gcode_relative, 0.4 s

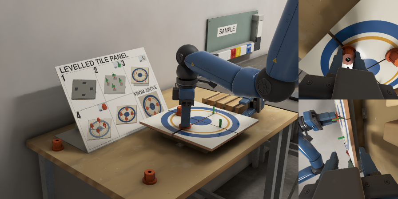R 402 -103 70, -1 98 -18, 0 -18 -98, 52. L 480 153 83, 0 0 -100, 62 -79 0, 27. Base. Camera -206 1079 579, 64 -69 -34, -74 -68 0

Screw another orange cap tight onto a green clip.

T2 G91 G1 X-0.5 Y0.2 Z-0.9 A-0.4 B0.2 C-50.9 S0.3
